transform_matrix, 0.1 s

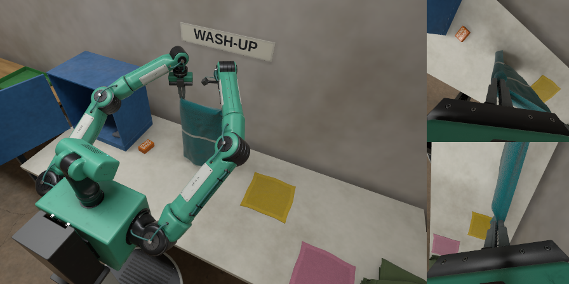R 684 -222 478, 1 0 -100, 88 48 1, 3. L 690 6 478, 0 0 -100, 45 -90 0, 5. Base. Camera -213 -574 1236, 64 29 -71, 43 -90 2
right matrix: -0.476 0.879 0.006 0.684 0.879 0.476 0.003 -0.222 0.000 0.006 -1.000 0.478; gripper: 0.003
left matrix: 0.895 0.446 0.000 0.690 0.446 -0.895 -0.002 0.006 -0.001 0.002 -1.000 0.478; gripper: 0.005
base: 0.000 0.000 0.000

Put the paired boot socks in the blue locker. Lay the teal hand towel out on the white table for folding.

right matrix: -0.499 0.866 0.001 0.685 0.866 0.499 0.001 -0.223 0.001 0.001 -1.000 0.477; gripper: 0.000
left matrix: 0.954 0.300 0.005 0.690 0.300 -0.954 0.004 0.005 0.007 -0.003 -1.000 0.477; gripper: 0.006
